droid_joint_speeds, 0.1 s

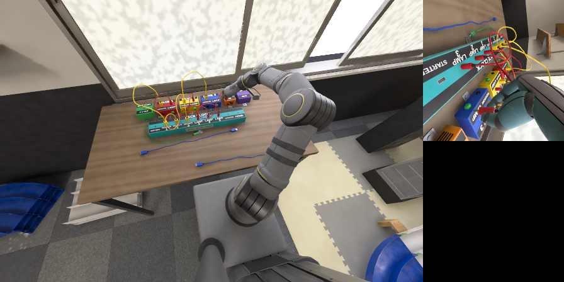R joints 51 38 41 85 26 55 -133, 569 -62 117, 51 1 -86, -1 100 1, 2, tips 13 30 104, 13 50 105, 6 38 53. Torso joints 467. Base. Camera 7 143 625, 52 -11 -85, -21 -98 0

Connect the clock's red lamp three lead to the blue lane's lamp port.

[-0.57, 0.56, -0.20, -0.89, -0.25, 0.11, 0.30, 1.00, 0.000, 0.000, 0.000, 0.000, 0.000, 0.000, 0.000, 0.000, 0.000, 0.000, 0.000, 0.000, 0.00]
